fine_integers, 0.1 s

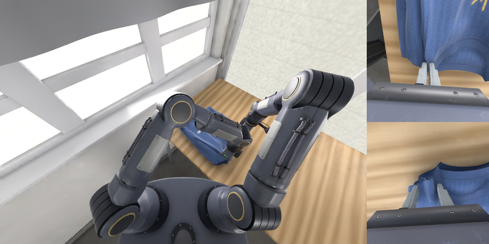R 440 -361 76, 0 0 -100, -71 70 0, 42. L 299 -236 76, 0 0 -100, 71 -70 0, 4. Base. Head 0 54. Camera 46 -2 754, 58 0 -81, 0 -100 0
43965,-36141,7633,12098,-28982,-76,4223,29944,-23608,7619,28945,12131,-72,449,0,0,0,4,9501

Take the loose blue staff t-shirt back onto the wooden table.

43957,-36231,8529,12130,-28986,-60,4207,29635,-23897,7444,28935,12121,-67,168,0,1,-3,-7,9493
